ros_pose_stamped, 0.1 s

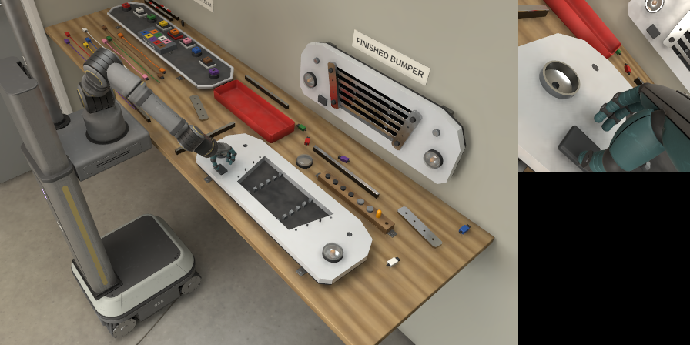R 291 -384 78, 4 0 -100, 100 0 4, 35, tips 13 16 104, 20 63 105, 5 63 105. Base. Camera -324 -1352 1162, 44 56 -70, 78 -62 0
pose: {position: {x: 0.2906, y: -0.3840, z: 0.0784}, orientation: {x: 0.706, y: 0.708, z: 0.016, w: 0.016}}
gripper: {position: 0.0349}
thumb: {thumb_x: 0.0126, thumb_y: 0.0159, thumb_z: 0.1044}
index: {index_x: 0.0202, index_y: 0.0635, index_z: 0.1051}
middle: {middle_x: 0.0055, middle_y: 0.0633, middle_z: 0.1055}
base: {forward: 0.0000, left: 0.0000, turn_left: 0.000}

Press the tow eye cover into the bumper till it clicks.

pose: {position: {x: 0.3067, y: -0.3841, z: 0.0775}, orientation: {x: 0.706, y: 0.708, z: 0.016, w: 0.016}}
gripper: {position: 0.0353}
thumb: {thumb_x: 0.0126, thumb_y: 0.0152, thumb_z: 0.1044}
index: {index_x: 0.0201, index_y: 0.0635, index_z: 0.1051}
middle: {middle_x: 0.0054, middle_y: 0.0634, middle_z: 0.1054}
